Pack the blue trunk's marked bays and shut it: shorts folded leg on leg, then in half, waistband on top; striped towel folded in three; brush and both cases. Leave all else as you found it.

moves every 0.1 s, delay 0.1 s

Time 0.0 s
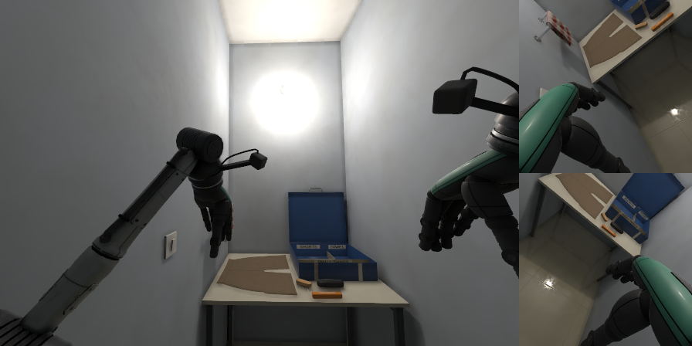C495 R566522311500600500503500600096t515488623i521606624m504606625r487607622l472604602e610505221 L479530356500600501497501400096t515512623i521394624m504394625r487393622l472396602e435545296 E502487

hold
E500510
E499535
E497569
E496601
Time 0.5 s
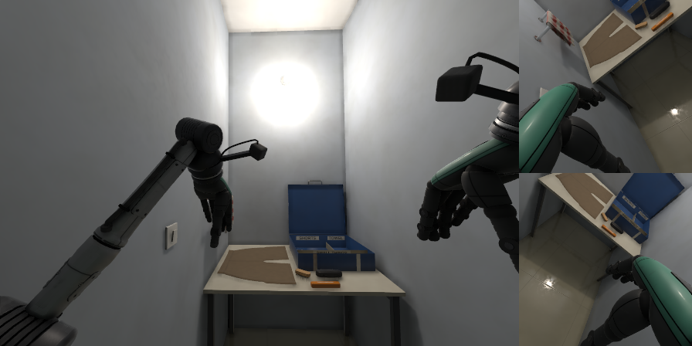C499 R566520311500600500502500600096t515488623i521606624m504606625r487607622l472604602e610503221 L479528356500600501497501400096t515512623i521394624m504394625r487393622l472396602e435543295 E502491

E495621
E495623
E495607
E497575
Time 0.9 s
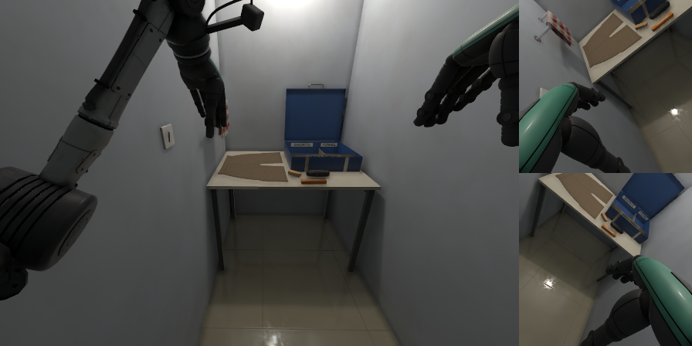C527 R564508312500600500501500600096t515488623i521606624m504606625r487607622l472604602e610491223 L476516355500600501499501400096t515512623i521394624m504394625r487393622l472396602e434531293 E501519

hold
hold
hold
hold
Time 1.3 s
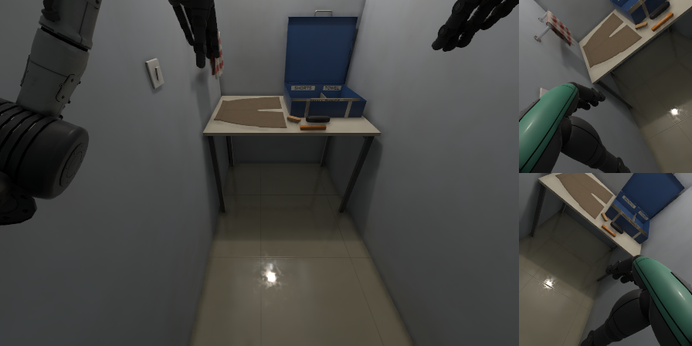C538 R563504314500600500500500600096t515488623i521606624m504606625r487607622l472604602e610486225 L475511357500600501500501400096t515512623i521394624m504394625r487393622l472396602e433527295 E500530

hold
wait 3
B502500500
B505499500
B507499500
